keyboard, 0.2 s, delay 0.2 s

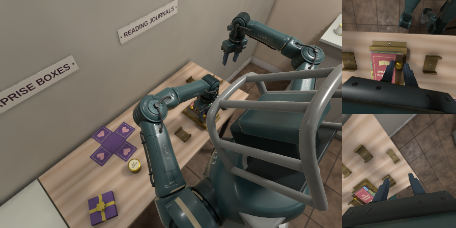R 294 644 779, 2 100 1, 92 -2 40, 51. L 148 746 514, 2 100 -1, -81 1 -59, 25. Base. Camera 822, -1 82 57, 100 1 0

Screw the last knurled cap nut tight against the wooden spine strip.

L> d1 q1 x16
